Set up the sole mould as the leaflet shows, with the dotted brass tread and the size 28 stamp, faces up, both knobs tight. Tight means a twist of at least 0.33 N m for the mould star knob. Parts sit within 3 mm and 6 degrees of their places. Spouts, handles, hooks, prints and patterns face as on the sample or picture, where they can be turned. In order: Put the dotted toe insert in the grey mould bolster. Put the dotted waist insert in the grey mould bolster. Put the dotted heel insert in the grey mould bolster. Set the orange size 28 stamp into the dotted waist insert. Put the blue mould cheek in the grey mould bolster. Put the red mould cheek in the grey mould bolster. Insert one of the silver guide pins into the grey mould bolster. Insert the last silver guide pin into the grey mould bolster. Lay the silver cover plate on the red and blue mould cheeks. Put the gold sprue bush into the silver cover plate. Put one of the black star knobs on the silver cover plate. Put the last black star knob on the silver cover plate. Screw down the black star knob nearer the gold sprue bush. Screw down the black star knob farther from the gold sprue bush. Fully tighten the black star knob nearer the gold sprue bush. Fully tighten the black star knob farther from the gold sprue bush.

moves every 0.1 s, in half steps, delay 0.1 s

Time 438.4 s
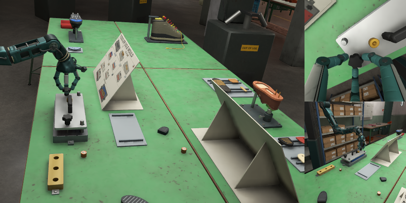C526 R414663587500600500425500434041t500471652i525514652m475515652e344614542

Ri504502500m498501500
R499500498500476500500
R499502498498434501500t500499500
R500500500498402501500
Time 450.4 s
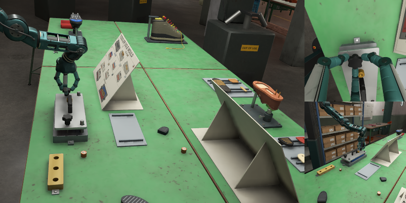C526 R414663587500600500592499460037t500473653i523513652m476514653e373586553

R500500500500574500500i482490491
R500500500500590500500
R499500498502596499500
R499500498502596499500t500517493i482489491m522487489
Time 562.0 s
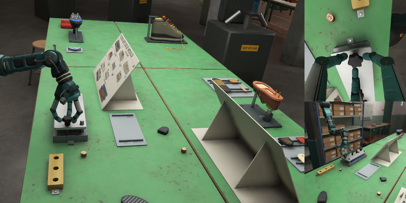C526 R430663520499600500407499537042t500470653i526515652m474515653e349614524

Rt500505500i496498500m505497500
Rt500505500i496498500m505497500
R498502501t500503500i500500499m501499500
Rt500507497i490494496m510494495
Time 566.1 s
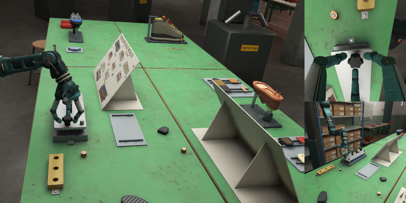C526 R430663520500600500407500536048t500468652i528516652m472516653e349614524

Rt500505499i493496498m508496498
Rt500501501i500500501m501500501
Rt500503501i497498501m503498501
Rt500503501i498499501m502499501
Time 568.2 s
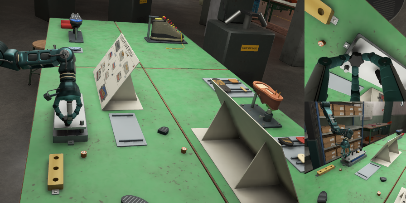C526 R432663520501600501470500595031t500475652i524514653m484509650e360607529

R490502498499526503500t500506498i492495497m505497498
R490500498501544502500t500499500i501501500m501500500
R493500499501534502500t500498500i502501500m500500499
Rt500498500i503502500m501499499
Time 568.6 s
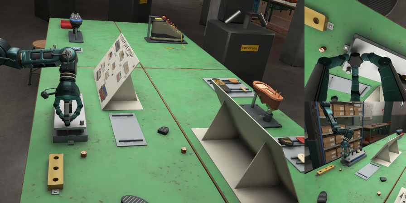C526 R431663520501600500490500600034t500473653i524514653m481511651e362605529

Rt500498500i504502500m501499499
Rt500495500i505503500m496502500
Rt500494500i503502500m492504501
Rt500496500m491505501
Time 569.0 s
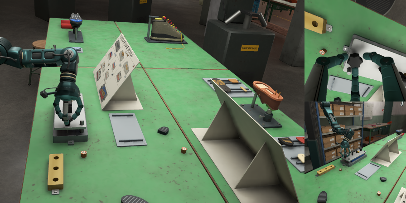C526 R431663520500600500493500600042t500470653i528516653m478513651e364604529

hold
Rm497502501
hold
hold
hold
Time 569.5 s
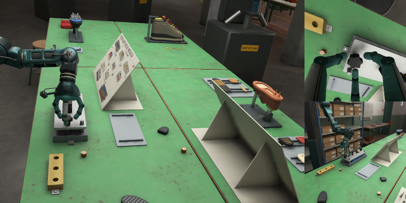C526 R431663520500600500493500600050t500467653i529517653m471517653e364604529

R500500500500460500500
R498500501500418500500
R496502500500398500500
R497500499500398500500
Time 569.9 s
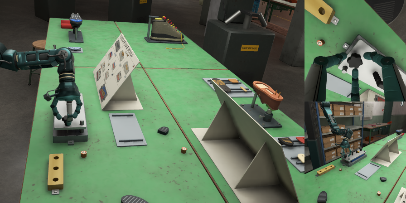C526 R430664520499600500456500590050t500467653i529517653m471517653e359607529

R499500498500398500500
R502500499499406498500
R502500499499440498500
hold
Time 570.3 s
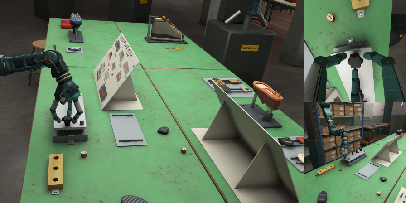C526 R431663520500600500408500540050t500467653i529517653m471517653e350614525

hold
Rt500502500i498499500m502499500
Rt500505499i493496498m506497498
Rt500502500i497498500m502499500
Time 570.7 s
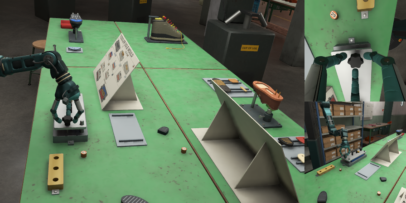C526 R431663520500600500407500536048t500468653i528516653m472516653e349614524

Rt500505500i495497500m504498500
Rt500504500i496498500m503498500
Rt500505500i495497500m504498500
Rt500505500i498499500m504498500
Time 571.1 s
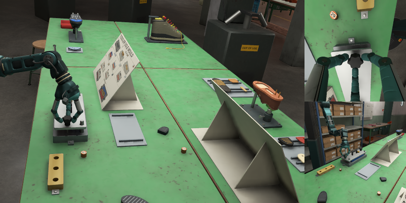C526 R430663520500600500407500536038t500473652i523513653m476514652e349614524

Rt500502500i500500499m504498500
Rt500499500i500500499m504498500
R500500500m501499500
Rt500510497i488493496m509495496
Rt500517494i480488491m517490491
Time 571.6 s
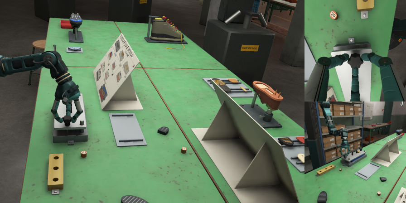C526 R430663520500600500407500536034t500474653i523513652m479512652e349614524

R500500500500504500500t500515494i482489492m516491492
R500500500500532500500t500516493i480489490m518489490
R498500501500564500500t500517492i479488489m520489489
R498500501500580500500t500519491i476487487m522487487
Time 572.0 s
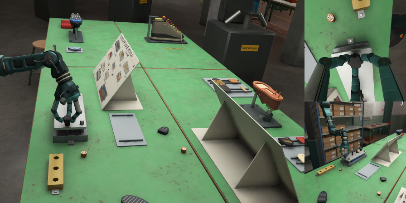C526 R430664520500600500417500556032t500476652i522513652m480512652e350613525

R498500501500582500500t500521490i474485485m525486485
R498500501500586500500t500523489i472484483
R497500497499582503500i470483483
R490500493499554503500m518490489
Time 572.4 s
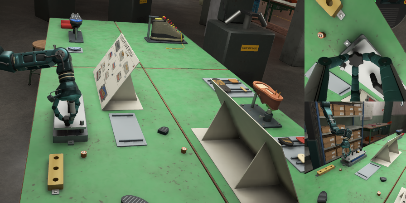C526 R432663521501600500455500589031t500474653i525514653m486508649e356609528

Rm514493492
Rm513493493
Ri469481481m516492492
R490500498501506502500t500518492i476485487m514493493
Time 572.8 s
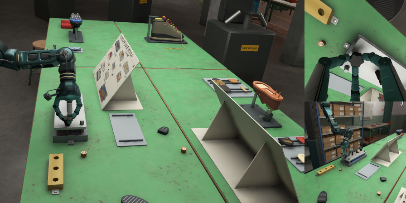C526 R432663520501600500470500595031t500475652i524514653m484509650e360607529

R491500500502526504500t500506498i492495497m505497498
R490500498501544502500t500499500i501500500m501500500
R491500500501534502500t500498500i502501500m500500499
Rt500498500i503502500m501500499
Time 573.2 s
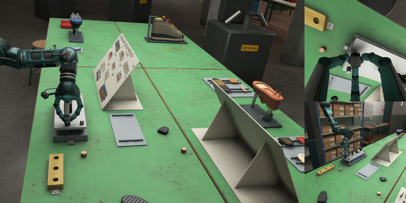C526 R431663520501600500490500600034t500474653i524514653m481511651e363605529

R497502499499502503500t500498500i504502500m501499499
R497502499t500495500i505503500m497502500
Rt500494500i503502500m493504501
Rt500496500m491505501
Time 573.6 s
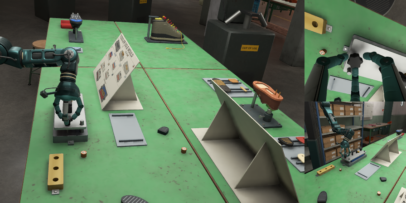C526 R430663520500600500493500600042t500470653i528516653m478513651e364603529

Ri500500499
Rm497502501
hold
hold
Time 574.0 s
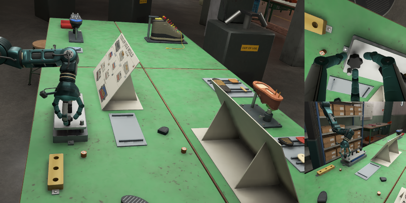C526 R430663520500600500493500600050t500467653i529517652m471517652e364604529

R501500502502458499500
R501500502502416499500
R497500499500398500500
R497498499499398498500
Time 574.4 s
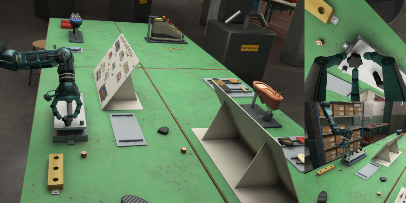C526 R431664520499600501455499589050t500467653i529517652m471517653e359607528

R499500498499398498500
R501500497500404500500
R501500497499440498500
R500500500499478498500
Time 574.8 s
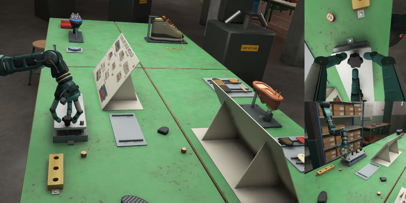C526 R431663520500600500408500539050t500467653i529517652m471517653e350613525

hold
Rt500502500i498499500m502499500
Rt500505499i495497499m505497499
Rt500503500i498499500m502499500
